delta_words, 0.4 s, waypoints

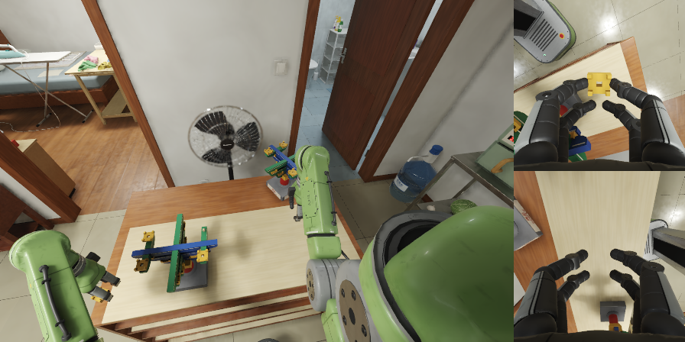R 155 635 433, 0 100 0, 16 0 -99, 32, tips 19 -24 147, 18 24 147, -18 24 147, -18 -24 147. L -443 664 186, -1 100 1, -96 -1 28, 27, tips 19 21 147, 18 -22 147, -18 -12 144, -18 13 144. Base. Head -25 45. Camera 1686, 0 70 71, 100 0 0

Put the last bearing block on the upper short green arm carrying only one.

R right 0 tipaway 0t500500500i500500500m500500500r500499500 L right 50 up 60 away 40 ccw 7 close 15t500496499i500505499m500495502r500505502 B500500500 E500500
